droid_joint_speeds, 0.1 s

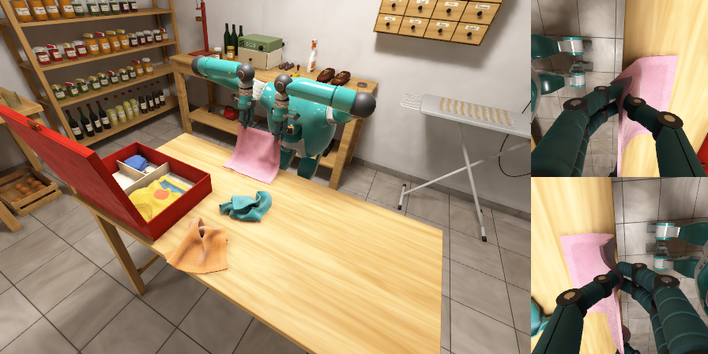R joints 143 68 -76 119 122 -95 -95, 387 -108 166, -1 0 -100, -100 0 1, 0, tips 0 -7 146, 12 4 146, -12 4 147. L joints 145 61 -79 116 -58 91 88, 386 64 159, -1 0 -100, 100 0 -1, 0, tips 0 7 146, 12 -3 148, -12 -4 147. Torso joints 329. Base. Camera 1261 485 714, -68 -37 -63, -51 86 5

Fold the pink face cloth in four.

[-0.11, 0.00, -0.01, -0.07, -0.12, 0.01, -0.19, 1.00, 0.000, 0.000, 0.000, 0.000, 0.000, 0.000, 0.000, 0.000, 0.000, -0.09, -0.01, -0.04, -0.01, -0.10, -0.05, -0.05, 1.00, 0.000, 0.000, 0.000, 0.000, 0.000, 0.000, 0.000, 0.000, 0.000, 0.000, 0.000, 0.000, 0.00]
